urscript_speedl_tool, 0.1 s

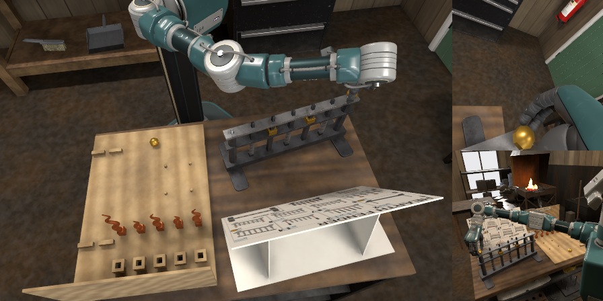R 321 625 564, 0 100 0, 47 0 88, 34, tips 15 22 124, 24 71 125, 7 72 126, -10 41 65, -21 39 59. Base. Camera 823, -3 85 53, 100 4 0

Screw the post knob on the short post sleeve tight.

speedl(in_tool([-0.006, 0.005, 0.002, 0.00, 0.01, -0.58]), a=5)
rq_move(163)
set_thumb([0.000, 0.000, 0.000])
set_index([0.000, 0.000, 0.000])
set_middle([0.000, 0.000, 0.000])
set_ring([0.000, 0.000, 0.000])
set_little([0.000, 0.000, 0.000])
set_base([0.000, 0.000, 0.00])
